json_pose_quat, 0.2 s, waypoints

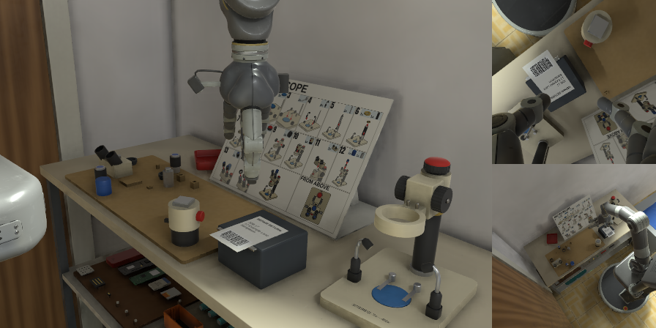R 526 -67 186, 1 0 -100, 65 76 1, 72, tips 0 -48 176, 30 125 157, 0 47 178, -30 123 159. Base. Camera -58 -649 473, 66 67 -34, 71 -70 1
{"arm": {"position": [0.526, -0.067, 0.186], "rotation": [0.004, 0.345, 0.939, 0.004], "gripper": 0.072, "thumb": [0.000, -0.048, 0.176], "index": [0.030, 0.125, 0.157], "middle": [0.000, 0.047, 0.178], "ring": [-0.030, 0.123, 0.159]}, "base": [0.000, 0.000, 0.000]}

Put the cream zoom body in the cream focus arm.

{"arm": {"position": [0.502, -0.025, 0.170], "rotation": [0.006, 0.338, 0.941, 0.007], "gripper": 0.074, "thumb": [0.000, -0.050, 0.176], "ring": [-0.030, 0.125, 0.156]}}
